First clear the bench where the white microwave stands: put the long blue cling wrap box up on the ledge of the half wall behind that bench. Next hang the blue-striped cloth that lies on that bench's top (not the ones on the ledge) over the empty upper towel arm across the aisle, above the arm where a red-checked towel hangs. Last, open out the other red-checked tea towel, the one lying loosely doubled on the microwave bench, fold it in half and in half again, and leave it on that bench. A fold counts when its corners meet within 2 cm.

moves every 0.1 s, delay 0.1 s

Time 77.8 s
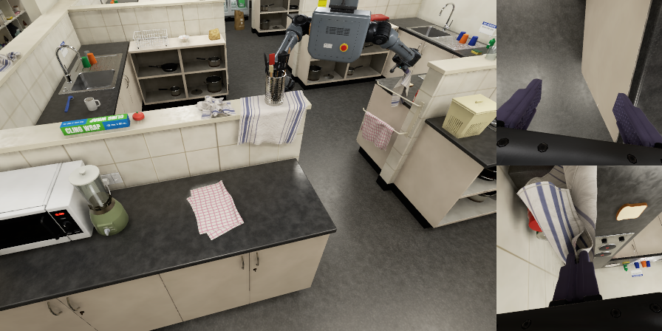C544 R829745796569567527462502593003e768678701 L568792724489599494402488487094e538681666

R501500500
hold
hold
R500499500
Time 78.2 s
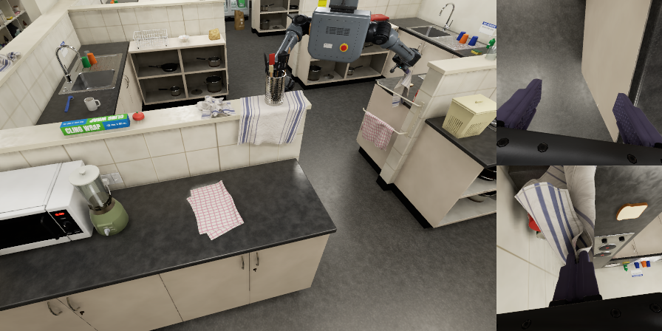C544 R829745796569567527462502593003e768678701 L568792724489599494402488487094e538681666

hold
hold
hold
R488505494498499500500
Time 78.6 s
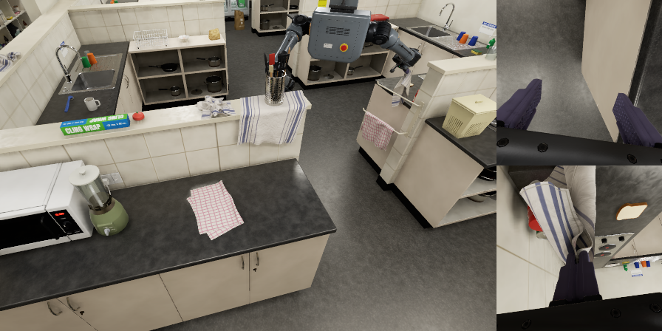C544 R829745796569567527462502593003e768677701 L568792724489599494402488487094e538681666

R475509488497497499500
R467512484496496499500
R466513484496496499500
R466516484496496499500
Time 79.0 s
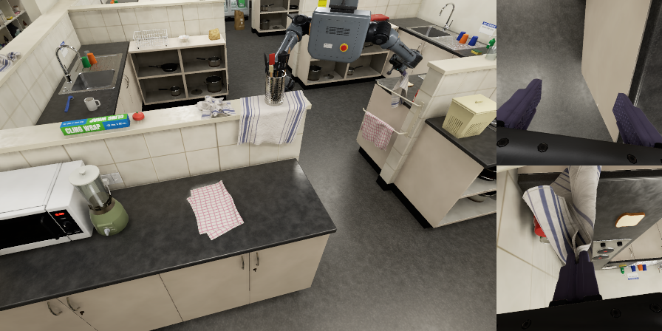C544 R818749791568568527458507591003e768679693 L568792724489599494402488487094e538681666

R466519484496496500500
R468522485496497500500
R470525486497498500500e498504496
R472528487497499501500e497505499
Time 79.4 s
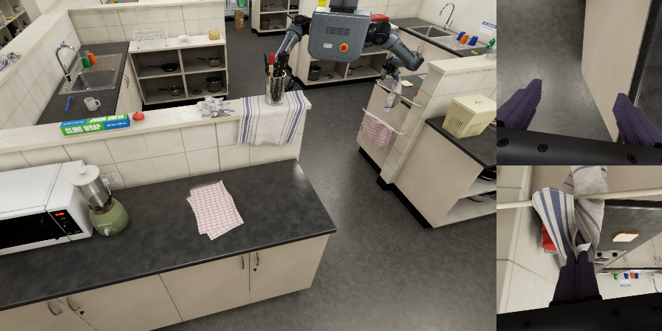C544 R804758784568569526454512588003e768681688 L568792724489599494402488487094e538682666

R476530489497499501500
R478534490498500502500
R481536491499500503500
R485538493500500503500
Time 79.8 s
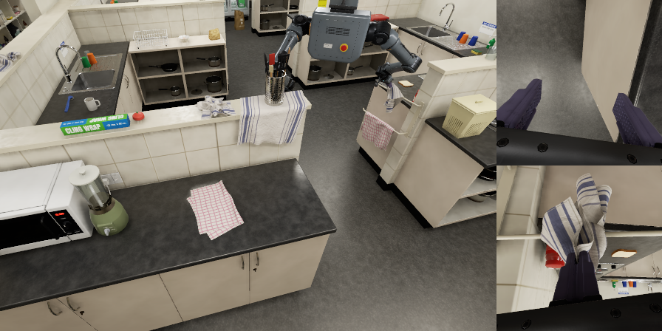C544 R793772779566571524453514587003e764685689 L568792724489599494402488487094e538682666

R490539495500500504500
R494538497502499505500
R499537499503499505500e489510510
R504537501504499506500
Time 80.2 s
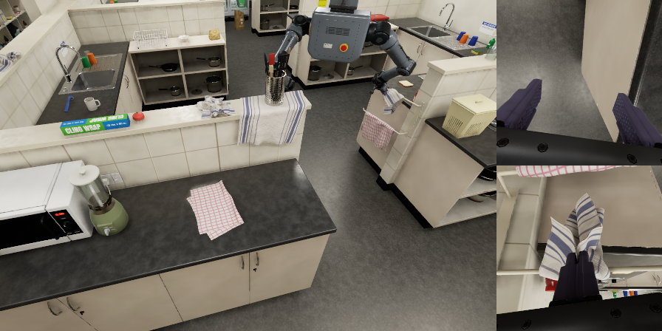C544 R789789777561575526452509587003e759691693 L568792724489599494402488487094e538681666

R506536505504498507500
R508536503504498507500
R508534504505498506500
R507529503504499505500
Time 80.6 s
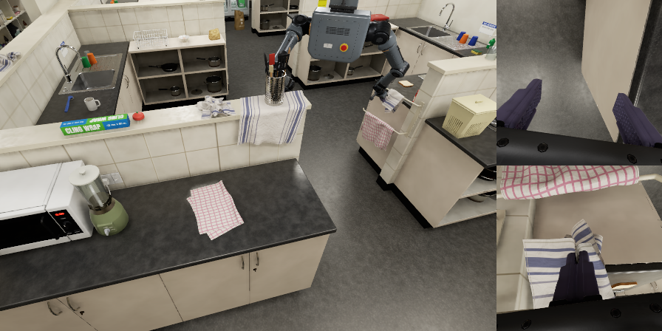C544 R792803778554579531449501586003e753696698 L568792724489599494402488487094e538681666

R505522503503499504500
R504511502
R501503500500500501500
hold
